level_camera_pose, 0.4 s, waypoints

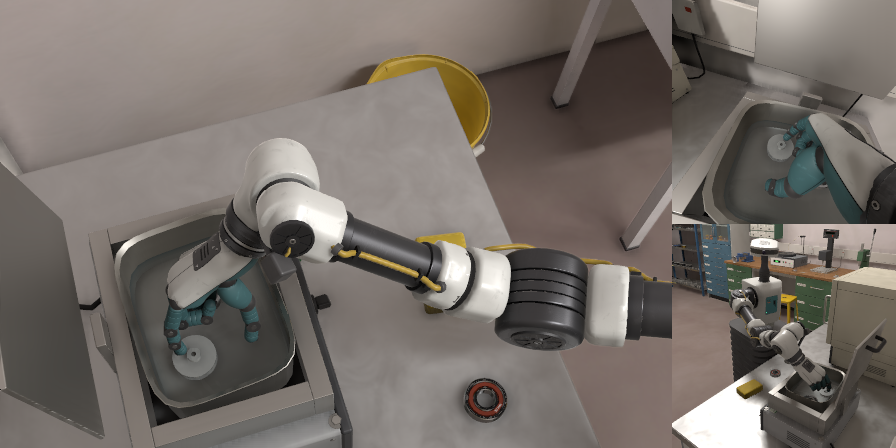R -150 1031 370, 8 92 -39, -98 0 -19, 45, tips 15 6 125, 16 88 126, 6 44 75, -10 40 66, -21 39 59. Camera 1184, -1 89 45, 100 1 0
R462758342508592461402500481045t500500500i500500500m500500500r500500500l500500500

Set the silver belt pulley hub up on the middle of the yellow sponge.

R461758342498591460400500506045
